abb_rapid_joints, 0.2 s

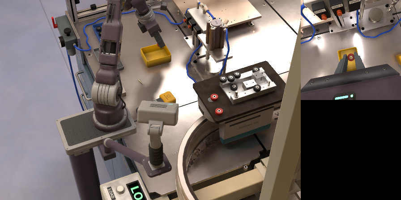R joints -54 33 7 112 -41 33 95, 431 314 101, 34 -2 -94, -2 -100 1, 24. Camera -138 -1146 1457, 22 64 -74, 93 -37 -4
MoveAbsJ [-54.0,33.0,6.7,111.6,-41.2,33.0,94.8], vmax, fine, tool0;
g_MoveTo 24.3;

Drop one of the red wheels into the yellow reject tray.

MoveAbsJ [-54.1,36.8,6.8,111.6,-47.1,30.0,100.7], vmax, fine, tool0;
g_MoveTo 0.5;
